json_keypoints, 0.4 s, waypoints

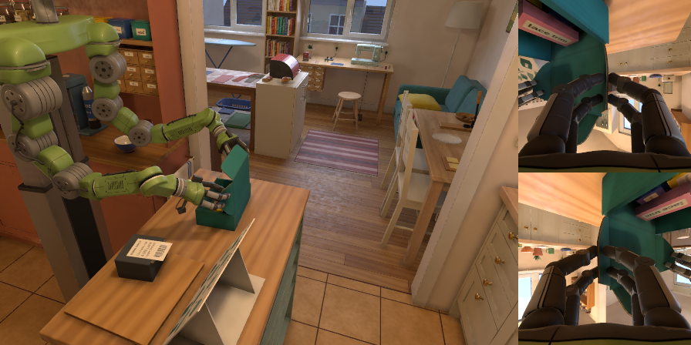R 625 -120 160, 73 50 -47, -57 82 -2, 2, tips 19 -14 145, 18 4 144, -18 10 146, -18 -10 147. L 633 151 160, 71 -53 -47, 61 79 3, 2, tips 19 11 145, 18 -7 145, -18 -9 146, -18 11 146. Base. Camera 883 -1008 808, -13 85 -51, 98 17 3
{"right": {"points": [537.3, -179.3, 216.7, 631.2, -128.7, 160.5, 618.3, -110.4, 160.0], "thumb": [18.7, -14.1, 144.9], "index": [18.4, 4.3, 144.2], "middle": [-18.4, 9.6, 146.0], "ring": [-18.4, -10.0, 147.4]}, "left": {"points": [548.6, 214.6, 216.6, 640.1, 159.5, 160.6, 626.4, 142.0, 159.9], "thumb": [19.0, 10.7, 144.6], "index": [18.4, -7.5, 145.3], "middle": [-18.4, -8.9, 145.5], "ring": [-18.4, 10.7, 145.8]}, "base": [0.0, 0.0, 0.000]}

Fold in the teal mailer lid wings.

{"right": {"points": [534.7, -219.7, 233.9, 632.7, -180.4, 166.1, 587.2, -122.7, 174.0], "thumb": [18.7, -39.9, 147.0], "index": [18.4, 34.6, 146.4], "middle": [-18.4, 38.6, 146.1], "ring": [-18.4, -36.2, 146.9]}, "left": {"points": [548.5, 256.7, 232.7, 643.1, 210.0, 165.5, 596.8, 157.9, 173.2], "thumb": [18.0, 36.6, 147.0], "index": [18.4, -34.4, 146.7], "middle": [-18.4, -37.0, 146.4], "ring": [-18.4, 34.4, 147.2]}, "base": [0.1, -0.1, -0.001]}
